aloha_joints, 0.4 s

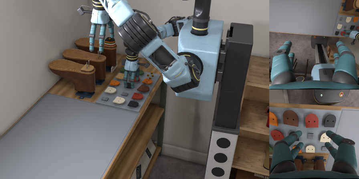R joints 45 60 -63 123 -116 90 149, 381 -217 101, 1 -1 -100, 2 100 -1, 61, tips 19 -39 131, 19 39 131, -19 39 131, -19 -39 131. L joints 149 33 -116 94 -42 99 -37, 403 139 484, 0 0 -100, 0 -100 0, 112, tips 19 66 131, 19 -66 131, -19 -66 131, -19 66 131. Torso joints 714. Base. Camera -43 1357 1088, 21 -82 -54, -97 -26 2
[2.605, 0.577, -2.027, 1.635, -0.738, 1.721, -0.651, 1.00, 0.019, 0.066, 0.131, 0.019, -0.066, 0.131, -0.019, -0.066, 0.131, -0.019, 0.066, 0.131, 0.788, 1.039, -1.104, 2.146, -2.024, 1.575, 2.606, 0.55, 0.019, -0.039, 0.131, 0.019, 0.039, 0.131, -0.019, 0.039, 0.131, -0.019, -0.039, 0.131, 0.714, 0.000, 0.000, 0.000]

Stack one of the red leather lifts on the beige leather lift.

[2.604, 0.576, -2.027, 1.634, -0.739, 1.721, -0.652, 1.00, 0.019, 0.066, 0.131, 0.019, -0.066, 0.131, -0.019, -0.066, 0.131, -0.019, 0.066, 0.131, 0.669, 1.100, -1.161, 2.173, -2.127, 1.443, 2.601, 0.55, 0.019, -0.040, 0.131, 0.019, 0.040, 0.131, -0.019, 0.039, 0.131, -0.019, -0.039, 0.131, 0.714, 0.000, 0.000, 0.000]
